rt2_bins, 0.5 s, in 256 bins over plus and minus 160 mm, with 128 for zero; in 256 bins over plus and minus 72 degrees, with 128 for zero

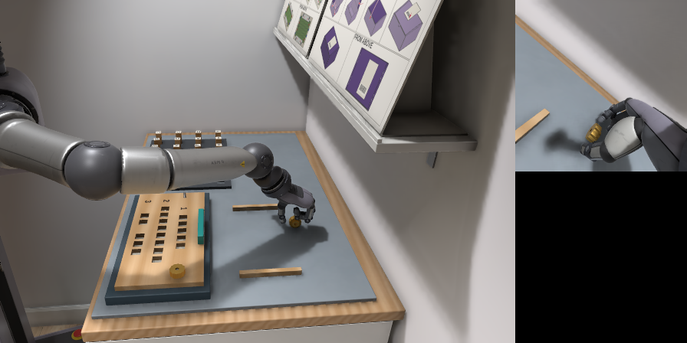R 624 -324 30, 6 19 -98, 95 -32 0, 26, tips 13 12 105, 13 66 105, 5 37 62, -8 34 55. Base. Camera 250 -996 552, 34 82 -47, 93 -37 3

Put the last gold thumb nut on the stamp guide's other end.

0 129 130 128 80 143 124 171 128 128 128 128 128 128 128 128 128 128 128 128 128 128 128
